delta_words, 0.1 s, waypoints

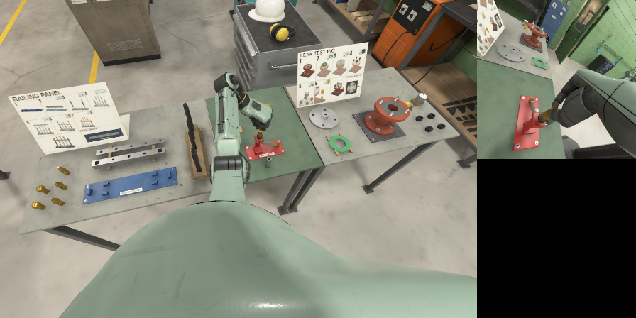R 100 724 608, 9 100 1, 97 -9 -24, 0, tips 19 43 148, 22 68 150, 8 54 75, -14 52 68. Base. Camera 1791, 0 86 52, 100 0 0

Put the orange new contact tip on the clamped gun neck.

R left 1 down 1 away 1 cw 15 open 1t504519494i503481492m500500500r500499500 B499500500
